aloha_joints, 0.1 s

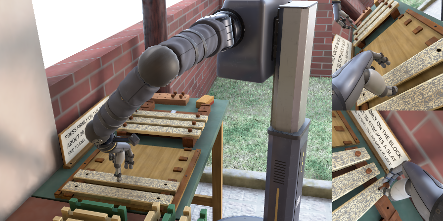R joints 62 20 -83 88 47 -51 28, 550 42 89, 0 0 -100, 70 71 0, 10, tips 15 35 124, 23 59 125, 6 60 125, -10 43 56, -22 42 50. L joints 81 97 -125 99 135 -45 -107, 283 453 46, 0 0 -100, -28 96 0, 61, tips 15 -8 124, 24 -85 125, 7 -85 125, -10 -40 66, -22 -39 59. Torso joints 775. Base. Camera -424 1211 691, 52 -76 -39, -83 -55 -5
[1.406, 1.690, -2.178, 1.727, 2.362, -0.782, -1.868, 0.64, 0.015, -0.008, 0.124, 0.024, -0.085, 0.125, 0.007, -0.085, 0.125, -0.010, -0.040, 0.066, -0.022, -0.039, 0.059, 1.077, 0.351, -1.455, 1.527, 0.822, -0.897, 0.491, 0.10, 0.015, 0.035, 0.124, 0.023, 0.059, 0.125, 0.006, 0.060, 0.125, -0.010, 0.043, 0.056, -0.022, 0.042, 0.050, 0.775, 0.000, 0.000, 0.000]

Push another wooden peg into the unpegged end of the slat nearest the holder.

[1.406, 1.689, -2.178, 1.725, 2.362, -0.783, -1.868, 0.64, 0.015, -0.008, 0.124, 0.024, -0.085, 0.125, 0.007, -0.085, 0.125, -0.010, -0.040, 0.066, -0.021, -0.039, 0.059, 1.063, 0.347, -1.460, 1.511, 0.814, -0.884, 0.487, 0.00, 0.016, 0.053, 0.118, 0.022, 0.050, 0.122, 0.006, 0.050, 0.121, -0.010, 0.043, 0.056, -0.021, 0.041, 0.051, 0.774, 0.000, 0.000, 0.000]
